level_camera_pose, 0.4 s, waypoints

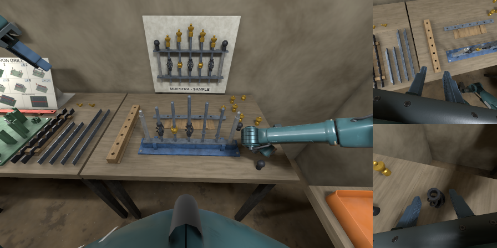R 350 513 399, 64 69 35, 49 -1 -87, 58. L -376 141 375, 19 90 39, 90 0 -44, 33. Base. Head 0 43. Camera 564, 0 69 73, 100 0 0
R588628350564569535549499413058 L406535344519590539590500456033 B500500500 E500500

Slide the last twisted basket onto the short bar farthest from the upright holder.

R589632351564569535549499413058
